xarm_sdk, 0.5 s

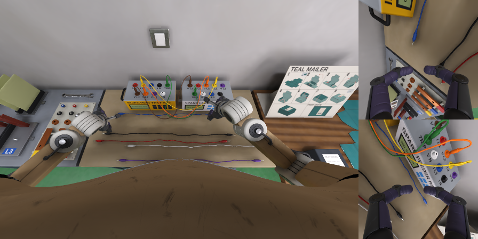R 405 -172 157, 57 3 -82, 72 -51 48, 20, tips 0 -19 130, 0 18 130. L 362 382 109, 48 31 -82, -76 -33 -57, 21, tips 0 19 130, 0 -18 131. Base. Head 0 63. Camera 78 1 671, 45 0 -89, 0 -100 0
right.set_servo_cartesian([405.5, -172.0, 156.7, 150.0, -17.9, 64.6])
right.set_gripper_position(137)
right.move_thumb(0.0, -18.8, 130.2)
right.move_index(0.0, 18.1, 130.4)
left.set_servo_cartesian([362.0, 381.9, 108.7, -145.3, 4.4, -63.7])
left.set_gripper_position(140)
left.move_thumb(0.0, 19.1, 130.0)
left.move_index(0.0, -18.4, 130.8)
base.move(0.0, 0.0, 0.0)
head.move(0.0, 63.0)

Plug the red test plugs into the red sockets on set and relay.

right.set_servo_cartesian([308.4, -230.8, 78.5, 167.1, 8.1, 77.5])
right.set_gripper_position(135)
right.move_thumb(0.0, -19.5, 130.2)
right.move_index(0.0, 18.0, 130.5)
left.set_servo_cartesian([295.4, 438.9, 62.0, -168.3, 24.7, -78.9])
left.set_gripper_position(139)
left.move_thumb(0.0, 19.4, 130.1)
left.move_index(0.0, -18.3, 130.9)
base.move(0.2, -0.1, 0.0)
head.move(-0.2, 62.8)
